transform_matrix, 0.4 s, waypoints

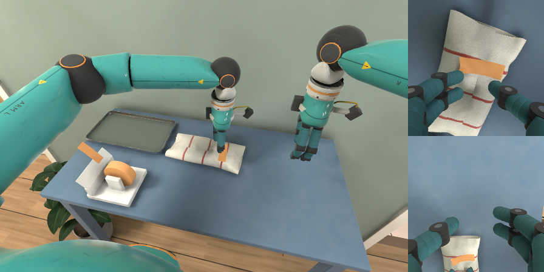R 494 -245 158, -2 0 -100, -100 2 2, 41, tips 0 -30 145, 12 29 146, -12 29 147. L 545 -43 70, 4 1 -100, -97 -22 -4, 29, tips 0 24 145, 12 -23 147, -12 -23 147. Base. Camera 87 -108 539, 70 17 -69, 24 -97 0
right matrix: -0.023 -0.999 -0.025 0.494 -1.000 0.023 0.001 -0.245 -0.001 0.025 -1.000 0.158; gripper: 0.041; thumb: 0.000 -0.030 0.145; index: 0.012 0.029 0.146; middle: -0.012 0.029 0.147
left matrix: 0.222 -0.974 0.041 0.545 -0.975 -0.222 0.006 -0.043 0.003 -0.041 -0.999 0.070; gripper: 0.029; thumb: 0.000 0.024 0.145; index: 0.012 -0.023 0.147; middle: -0.012 -0.023 0.147
base: 0.000 0.000 0.000

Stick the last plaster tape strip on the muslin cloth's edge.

right matrix: -0.023 -0.999 -0.026 0.494 -1.000 0.023 0.001 -0.244 0.000 0.026 -1.000 0.158; gripper: 0.042; index: 0.012 0.029 0.147
left matrix: 0.228 -0.973 0.026 0.542 -0.973 -0.229 -0.012 -0.044 0.018 -0.022 -1.000 0.043; thumb: 0.000 0.023 0.145; index: 0.012 -0.023 0.146
base: -0.001 0.000 0.000
